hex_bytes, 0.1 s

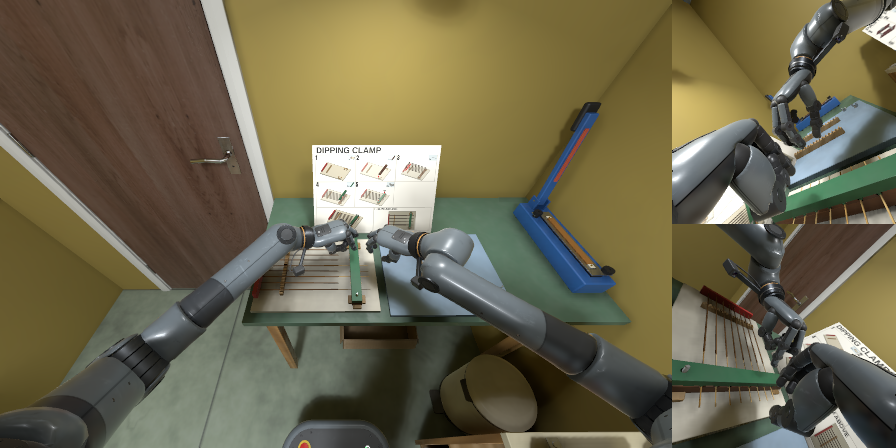R 123 549 403, -14 95 28, -73 -29 62, 26, tips 17 25 123, 25 68 125, 6 68 124, -13 40 67. L 49 556 434, 57 80 20, -75 61 -26, 0, tips 23 -44 81, 23 -47 124, 6 -44 75, -13 -40 67. Base. Head 0 46. Camera 649, 0 73 69, 100 0 0

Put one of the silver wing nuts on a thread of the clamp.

7E27BF7E87C27C68C7B89800800800800800800800800800800800800800800800800800800FFF800800800800800800800800800800800800800800800800800
